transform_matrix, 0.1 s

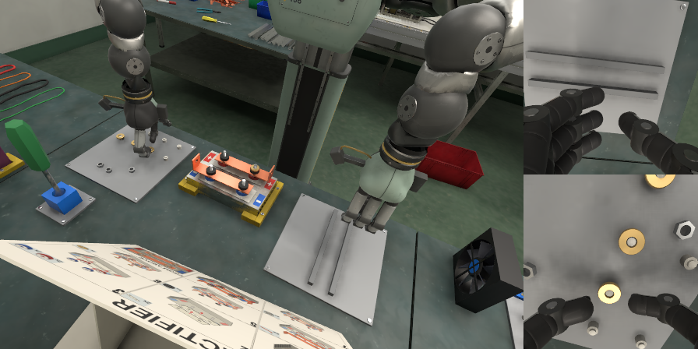R 521 -248 24, 0 0 -100, -90 -43 0, 27, tips 0 -23 129, 23 103 129, 0 22 131, -23 99 132. L 525 281 119, 0 -1 -100, -100 -5 0, 13, tips 0 16 145, 23 -15 146, 0 -15 147, -23 -15 147. Base. Camera 903 200 517, -66 -23 -72, -44 89 12
right matrix: 0.428 -0.904 -0.001 0.521 -0.904 -0.428 0.003 -0.248 -0.003 -0.001 -1.000 0.024; gripper: 0.027; thumb: 0.000 -0.023 0.129; index: 0.023 0.103 0.129; middle: 0.000 0.022 0.131; ring: -0.023 0.099 0.132
left matrix: 0.045 -0.999 -0.002 0.525 -0.999 -0.045 -0.008 0.281 0.008 0.003 -1.000 0.119; gripper: 0.013; thumb: 0.000 0.016 0.145; index: 0.023 -0.015 0.146; middle: 0.000 -0.015 0.147; ring: -0.023 -0.015 0.147
base: 0.000 0.000 0.000

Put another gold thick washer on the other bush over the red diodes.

right matrix: 0.428 -0.904 0.000 0.520 -0.904 -0.428 0.002 -0.249 -0.002 -0.001 -1.000 0.019; ring: -0.023 0.103 0.129
left matrix: 0.046 -0.999 -0.002 0.525 -0.999 -0.046 -0.008 0.281 0.008 0.003 -1.000 0.119; gripper: 0.014; thumb: 0.000 0.017 0.145; index: 0.023 -0.015 0.147
